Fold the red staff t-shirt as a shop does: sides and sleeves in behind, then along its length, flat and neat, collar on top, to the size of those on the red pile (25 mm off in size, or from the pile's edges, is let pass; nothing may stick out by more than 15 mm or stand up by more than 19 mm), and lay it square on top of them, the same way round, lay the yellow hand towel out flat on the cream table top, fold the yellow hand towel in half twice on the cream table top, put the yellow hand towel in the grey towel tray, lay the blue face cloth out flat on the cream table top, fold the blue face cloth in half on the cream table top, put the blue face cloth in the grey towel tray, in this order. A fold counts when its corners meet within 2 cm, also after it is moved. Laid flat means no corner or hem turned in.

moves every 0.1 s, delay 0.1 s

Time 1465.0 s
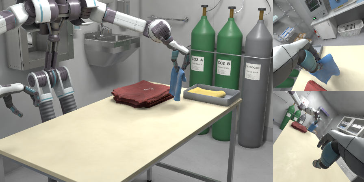C517 R381645661544587523576450541060t521518653i530598655m506598655e285581724 L567633797502600500400502496004t524460654i530435655m506436654e530594911

L497500502499517501500
L497501503499517501500
L498501503499517500500
L497501502499517500500
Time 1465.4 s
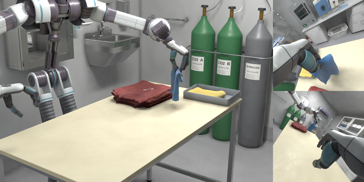C517 R381645661544587523576450541060t521518653i530598655m506598655e285581724 L565633798502600500402502521004t525460654i530435655m506437654e530591919

L497502502499517501500
L498502502500516501500i499516494
L498503502500515500500
L498502502499513500500e499494513
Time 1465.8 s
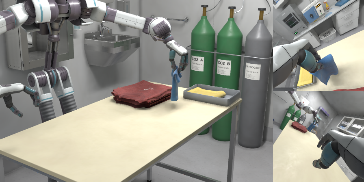C517 R381645661544587523576450541060t521518653i530598655m506598655e285581724 L564634799502600500412502548004t526460654i529435655m506437654e529590928

L499502502499509501500
L500500501500506500500
L499501500500504500500
hold
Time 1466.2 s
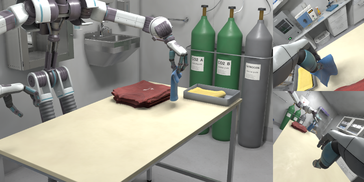C517 R381645661544587523576450541060t521518653i530598655m506598655e285581724 L564635800502600499418502558004t526460654i529435655m506437654e529588931

hold
hold
hold
hold
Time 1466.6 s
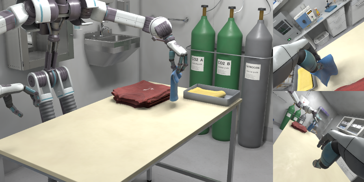C517 R381645661544587523576450541060t521518653i530598655m506598655e285581724 L564635800502600499419502559004t526460654i529435655m506437654e529588931

hold
hold
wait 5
L501503499
L502507498
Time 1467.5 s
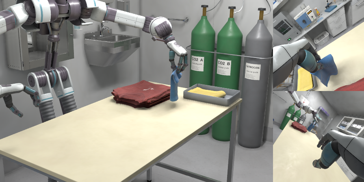C517 R381645661544587523576450541060t521518653i530598655m506598655e285581724 L564635800502600499419502559004t526460654i529435655m506437654e529588931

L503511497499499499500
L505514496
L506515496499500499500
L507513496499500498500
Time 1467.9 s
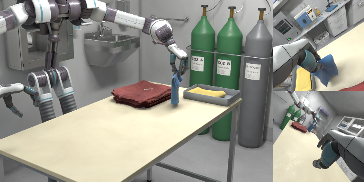C517 R381645661544587523576450541060t521518653i530598655m506598655e285581724 L566641798503600498419504558003t526460654i529435656m506437654e528591930

L507510496499500498500
L507508495499500498500
L508506493498500498500
L509506493498500498500
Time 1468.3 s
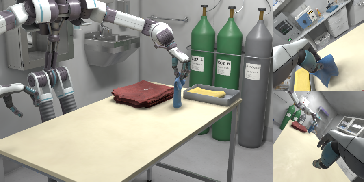C517 R381645661544587523576450541060t521518653i530598655m506598655e285581724 L569645796505600496419507558003t526460654i529435656m506437654e528593928

L510506493
L511506492499500498500e501501493
L511506492498500497500
L511506492
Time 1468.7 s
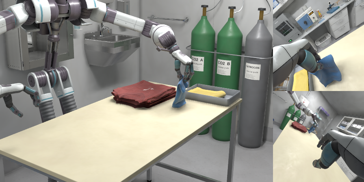C517 R381645661544587523576450541060t521518653i530598655m506598655e285581724 L573647793508600494419510558003t526460654i529435656m506437654e528594926

L511509492498500498500
L511510491498500497500
L512512492498500497500
L512513491498501497500
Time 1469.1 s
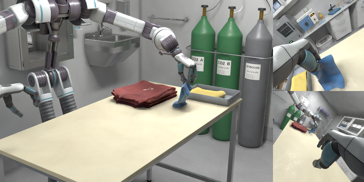C517 R381645661544587523576450541060t521518653i530598655m506598655e285581724 L578651789511599492419514557003t526460654i529435656m506437654e528597923

L512515491498500497500
L512516491498500497500
L512515492498500497500
L511515492498500497500t498480494
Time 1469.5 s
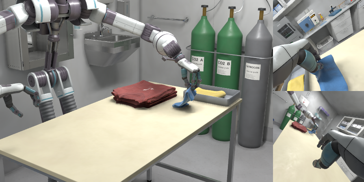C517 R381645661544587523576450541060t521518653i530598655m506598655e285581724 L584657785515598489420518557003t526460654i529435656m506437654e527600919

L510516492e499505491
L510518493499500498500
L511518492m500505498
L510520492499500499500
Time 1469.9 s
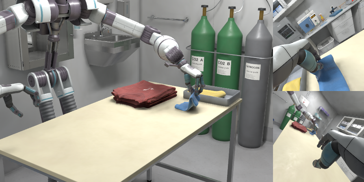C517 R381645661544587523576450541060t521518653i530598655m506598655e285581724 L589665782518598488420521557003t526460654i529434656m506437654e526603914

L510518493498500498500
L508516494t498480494
L506511496
L504507497
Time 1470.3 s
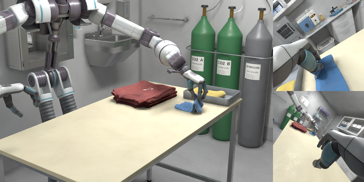C517 R381645661544587523576450541060t521518653i530598655m506598655e285581724 L593672779519597486421523556003t526460654i529434656m506437654e524607910

hold
L501501500
hold
hold
L500501500499500498500
